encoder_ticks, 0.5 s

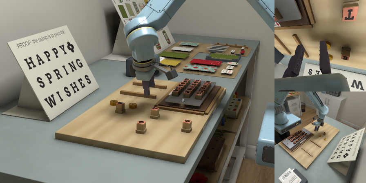R joints -8 39 20 105 -55 64 35, 523 131 907, -1 -33 -94, 0 94 -33, 35. Torso joints 507. Camera 135 1245 1287, 34 -89 -31, -93 -36 2
1953,2486,2280,3243,1422,2775,2449,35,507

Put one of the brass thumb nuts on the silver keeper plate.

2105,2552,2385,3175,1558,2640,2339,35,507
